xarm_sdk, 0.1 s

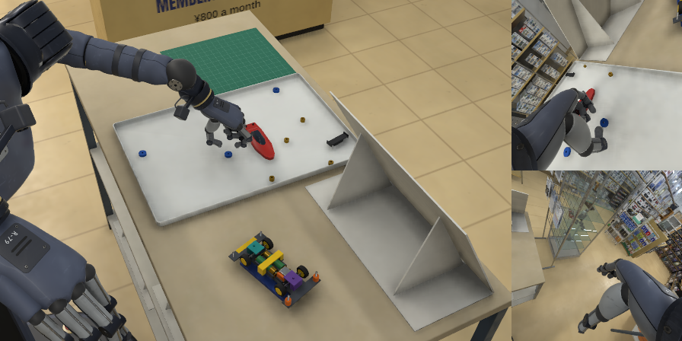R 472 -189 468, 0 0 -100, 100 0 0, 96, tips 15 -12 123, 21 106 124, 4 106 125, -13 107 122, -28 104 102. L 271 536 28, 0 0 -100, -94 -34 0, 16, tips 17 -25 106, 17 -69 108, 6 -43 75, -10 -40 66, -21 -39 60. Base. Camera 789 -418 1010, -30 65 -70, 91 42 0
right.set_servo_cartesian([472.4, -189.2, 467.6, -179.9, 0.0, 89.9])
right.set_gripper_position(850)
right.move_thumb(14.9, -12.1, 123.1)
right.move_index(21.1, 105.7, 124.2)
right.move_middle(3.9, 106.3, 125.3)
right.move_ring(-12.5, 106.7, 121.6)
right.move_little(-28.1, 104.4, 102.2)
left.set_servo_cartesian([270.6, 535.9, 28.0, -180.0, -0.2, -69.9])
left.set_gripper_position(145)
left.move_thumb(16.7, -24.8, 106.5)
left.move_index(17.1, -69.0, 107.5)
left.move_middle(6.2, -43.5, 74.5)
left.move_ring(-9.8, -40.0, 66.4)
left.move_little(-21.2, -38.5, 59.7)
base.move(0.0, 0.0, 0.0)

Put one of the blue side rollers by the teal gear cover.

right.set_servo_cartesian([472.5, -189.3, 467.8, -180.0, 0.0, 89.9])
right.move_thumb(14.9, -12.0, 123.1)
left.set_servo_cartesian([271.1, 535.0, 12.9, -179.9, -0.2, -69.9])
left.set_gripper_position(142)
left.move_thumb(16.8, -24.5, 106.0)
left.move_index(17.1, -69.0, 107.4)
left.move_middle(6.9, -43.6, 74.2)
left.move_ring(-10.7, -40.2, 66.0)
left.move_little(-20.9, -38.4, 59.6)
base.move(0.1, 0.1, 0.0)
